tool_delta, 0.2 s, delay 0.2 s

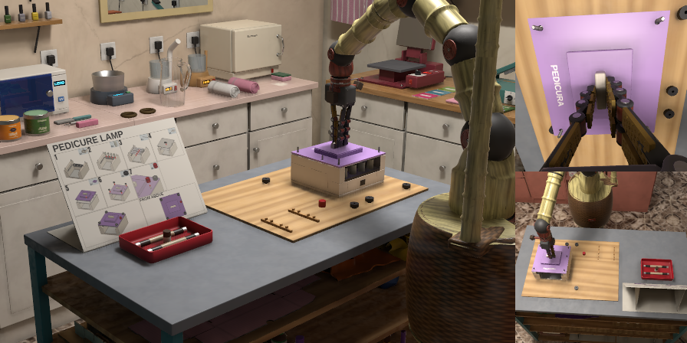R 260 687 2398, 1 100 2, 66 1 -75, 15. Base. Camera 844, 0 31 95, 100 0 0

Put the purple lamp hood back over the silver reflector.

R497496501500500500485 B500500500
